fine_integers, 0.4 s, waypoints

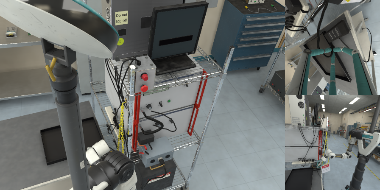R 480 -408 91, 53 -22 -82, -9 95 -31, 7, tips 0 -10 198, 8 4 198, -8 6 198. Base. Camera -455 211 1608, 50 -55 -67, -70 -71 6
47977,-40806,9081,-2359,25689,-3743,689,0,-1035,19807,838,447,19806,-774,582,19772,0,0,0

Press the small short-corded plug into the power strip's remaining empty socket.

49115,-41977,10501,1816,26453,-2144,0,0,-236,19534,-320,-139,19356,178,-76,19394,11,-1,0
